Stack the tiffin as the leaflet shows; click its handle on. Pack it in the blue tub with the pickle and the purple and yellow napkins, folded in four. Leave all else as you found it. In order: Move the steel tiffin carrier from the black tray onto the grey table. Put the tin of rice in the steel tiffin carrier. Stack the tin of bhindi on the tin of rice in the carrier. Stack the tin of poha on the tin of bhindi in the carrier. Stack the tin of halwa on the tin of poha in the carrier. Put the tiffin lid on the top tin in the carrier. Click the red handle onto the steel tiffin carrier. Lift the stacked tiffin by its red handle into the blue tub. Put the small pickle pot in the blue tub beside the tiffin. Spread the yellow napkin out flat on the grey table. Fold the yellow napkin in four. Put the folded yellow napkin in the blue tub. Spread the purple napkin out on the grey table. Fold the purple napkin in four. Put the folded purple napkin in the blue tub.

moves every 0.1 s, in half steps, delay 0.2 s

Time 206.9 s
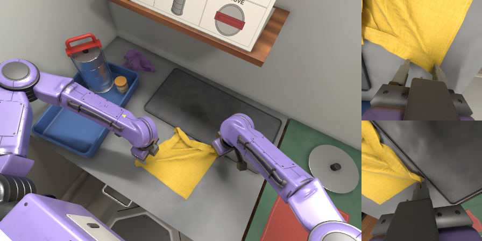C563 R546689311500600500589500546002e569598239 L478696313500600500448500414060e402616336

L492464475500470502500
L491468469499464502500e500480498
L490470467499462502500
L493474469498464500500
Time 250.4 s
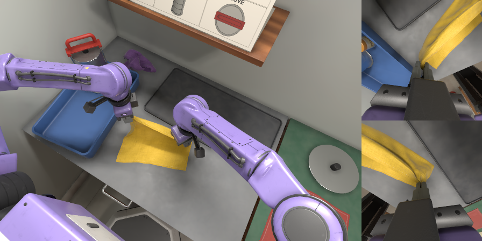C563 R513674316500600500588500548002e553588249 L463666335500600500528500404010e379603327

R531498499500508500500 L535498508500506500500
R534498498500510500500 L542498511502506500500e541494515
R539496499500510500500 L544498510502508500500e541496515
R539496499500510500500 L544500512502508500500e543498515
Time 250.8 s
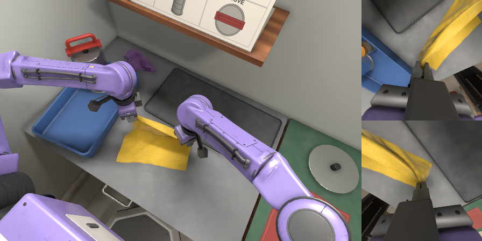C563 R516674316500600500589500546002e555589248 L466666336500600500525500403010e383602328

R539494499500510500500 L544500512500508500500
R539496499500510500500 L544500512500508500500
R539496499500510500500 L546500512500508500500
R539496499500510500500 L544500512500508500500
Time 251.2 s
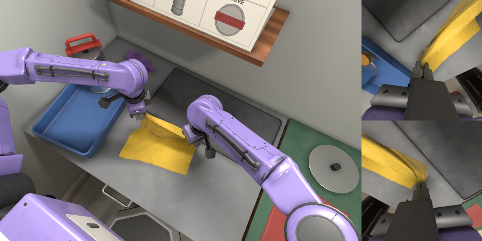C563 R522674316500600500591500541002e558589246 L473666338500600500521500402010e390601331

R536496497500510500500 L542500511500508500500
R533496498500508498500 L535498510
R524498498500506498500 L527498508501506498500
R516498498 L518498506
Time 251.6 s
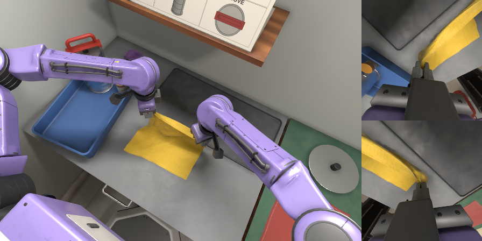C563 R529673316500600500594500535002e560588243 L481666340499600500516500401010e398600332

R508500500500502500500
L504500501
R500500500
hold
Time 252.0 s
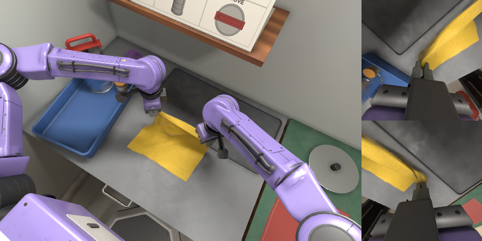C563 R532672315500600500594500533002e561588242 L484665341500600500514500401010e401599333

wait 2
R497500497 L497502497
R495502495 L492504494
R487506489 L485506487
R482508484 L479510480
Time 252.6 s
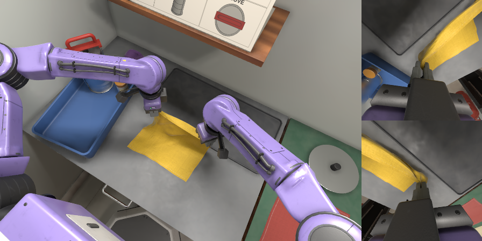C563 R532673315500600500595500533002e561588242 L485665341500600500514500401010e402600333

R475510479e503498495 L471512474e475510498
R472510476 L468516469499500502500e468510497
R469512474 L464518470e468514497
R469514473 L465520467
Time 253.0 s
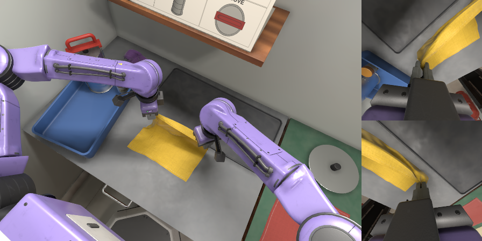C563 R529674313500600500595500533002e561587242 L482667338500600501514500401010e399600333

R469518473 L465522467
R471520472 L467526467
R475522471 L472528468
R475524471 L474530467
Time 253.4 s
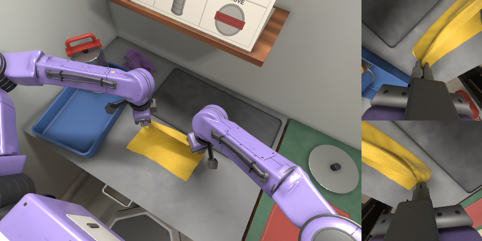C563 R524676309500600500595500532002e561587242 L476670333500600500514500401010e393602332

R477524473 L476532469
R477526473 L474532469
R479526474e502506501 L476534469
R482528476 L478534470
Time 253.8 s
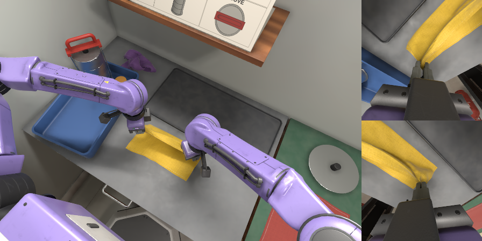C563 R520680304500600500595500532002e560586242 L471675327499600500514500401010e389604331

R482528477 L481538472
R485528479 L481540472
R487526480 L483538473e490522500
R490522482 L484532477
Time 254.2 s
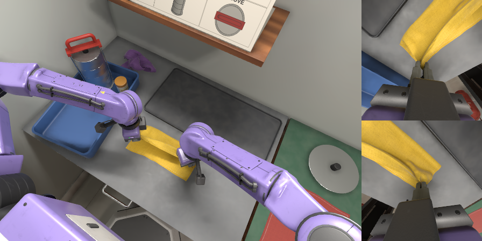C563 R517684300500600500595500532002e560587242 L468681323499600500514500401010e387606331

R490516486 L490524484
R494512491 L493516489
L496510493
hold
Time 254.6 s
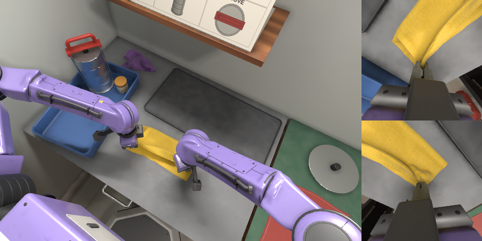C563 R515688297500600500595500532002e559587243 L465687319499600500514500401010e386609331

hold
L500500500
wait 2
R498504499500502500500 L498504499
R493508498 L493510496500502500500
R488514495 L488518493500504498500
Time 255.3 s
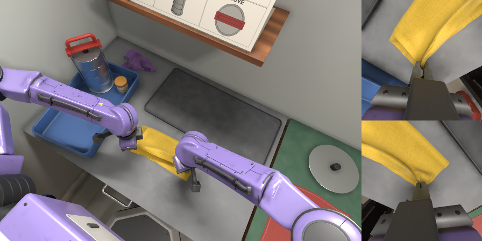C563 R514689297500600500595500533002e559587243 L465688318499600500514500401010e385610331

R484518494502502500500 L484522492
R482522492 L481526490500504498500
R482522492500502500500 L481528490500504500500
R486522493500502500500 L484526492500504500500
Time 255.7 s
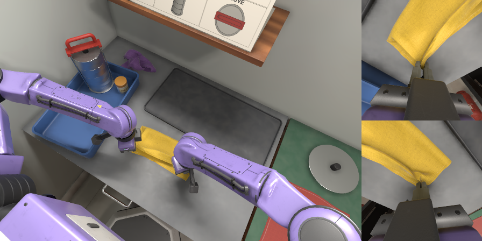C563 R513691296500600500595500532002e558588245 L463690317500600500512500401010e384611330

R491520496 L488522495
R496518499 L493518498
R498516499e503512505 L498516499
R501512498 L504514501
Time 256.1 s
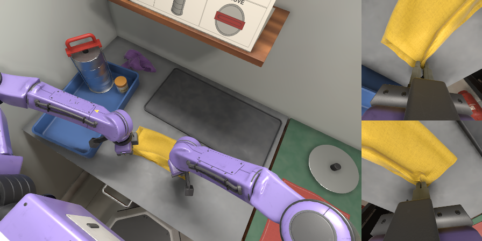C563 R510695295500600500595500531002e556589247 L460695316500600500510500401010e382613330

R505510497 L509510502
R509508496 L513508501
R511508495 L513504501
R509506496 L513504501
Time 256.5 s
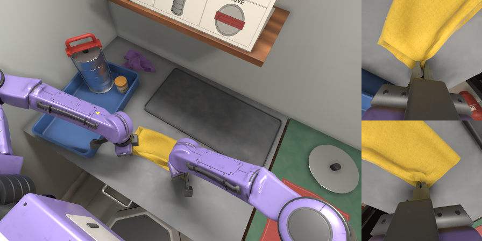C563 R510697295500600500595500530002e557590248 L460697316500600500510500401010e383614330

R507504496500500500518 L511502502500500500510
L506502501500500500506
hold
hold
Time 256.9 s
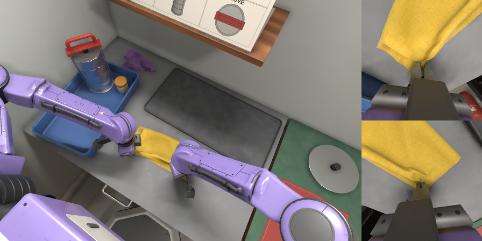C563 R512698294500600500595500531002e557591247 L463698316500600500510500401013e385613331

hold
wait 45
R500500500500500500516 L500500500500500500512
hold
hold
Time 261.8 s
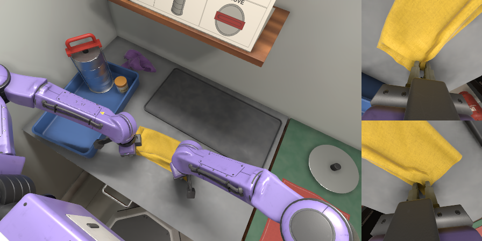C563 R512698294500600500595500531020e558591247 L463698316500600500510500401016e386613331

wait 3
R500498500 L500498500
R500488500 L500488500
R500474500 L500474500
R500456500 L500456500e484492494
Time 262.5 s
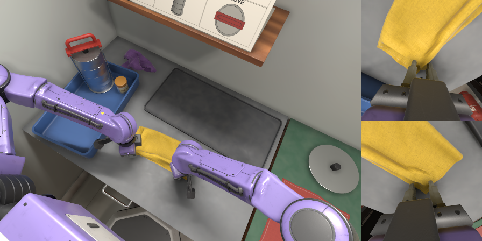C563 R512698294500600500595500531036e558591247 L463698316500600500510500401028e386613331

R500444498 L500444498e482486492
R500438498 L500438498
R500440498 L500440500
R500452500 L500452500
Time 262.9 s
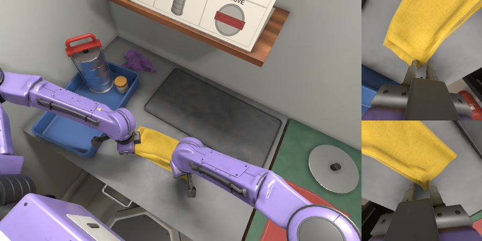C563 R512691294500600500595500530036e558587245 L463691316500600500510500401028e384612330

R502466500 L500466500
R500480500 L500482500500500500500
hold
R500498500 L500498500
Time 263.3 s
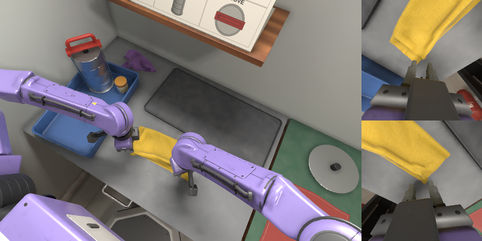C563 R512684294500600501595499531036e558583241 L463684316500600500510500401028e382609329

hold
hold
R504500499500502500514 L504500499500496500522
R509498496500504500500e513504493 L510500500500492500500
R519496491500506500500e517502486 L519500502500482500500
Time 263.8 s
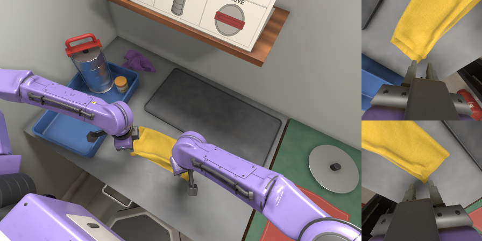C563 R512683294500600500595500531039e558582240 L463683316500600500510500401028e382608329

R528494487500508502500 L529500501500474500500
R537492483500510502500 L537500501500466500500
R543490482500514500500 L544500502500460500500
R547490481500514500500 L546500501500456500500e555490514
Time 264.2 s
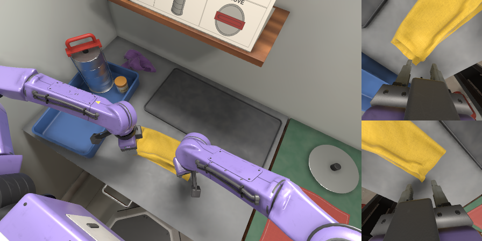C563 R515682292500600500596500527050e561583239 L466683316500600500521500402050e385607330

R547490481500514500500 L548500501500454500500
R547490481500514500500 L548500501500454500500
R548490478498514500500 L548500503500454500500
R548490478498516500500e523498459 L548500503502456500500
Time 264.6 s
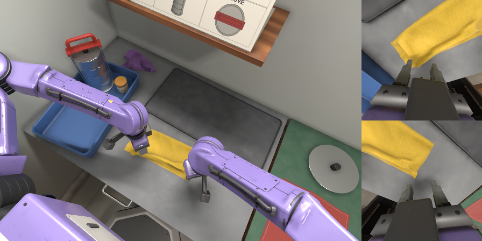C563 R523681289499600501598500520050e564581232 L474683316500600500544500410050e394605333

R548492478498514500500e523500459 L548502503502456500500
R549492480500516498500e521500460 L548504501502456500500
R549494480500516498500 L548508501500456500500
R551494482500516498500 L547516499500456498500
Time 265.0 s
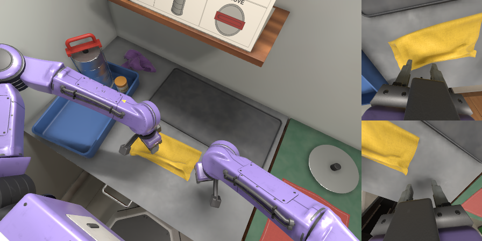C563 R531679286499600500599501511050e568580226 L482683317500600500566501425050e403602334

R552496484500516500500 L545522500500458498500e552504502
R550498484500516500500 L543526498500460498500e548508501
R544500487500516500500 L537524499500466500500e543508500
R535500492500512500500 L529520499500474500500
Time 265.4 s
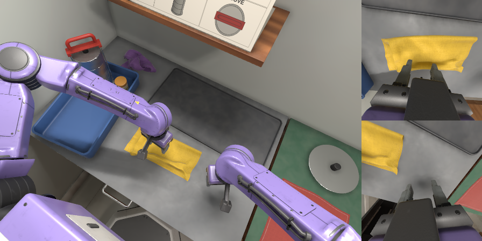C563 R539678283500600500600500502050e571580219 L489686317500600500582500443050e412600334

R523500494500510500500 L518514500500482500500
R514498497 L510508500
hold
hold
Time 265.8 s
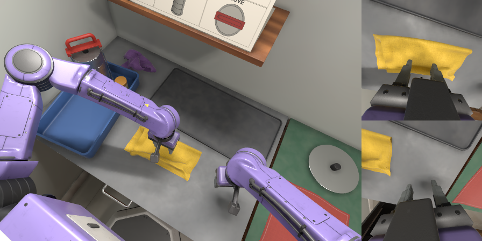C563 R545678281499600500600501495050e573581215 L494689317499600500590501456050e418601334

R500500500
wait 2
L500502500
L498506500
L498512500
L496518501
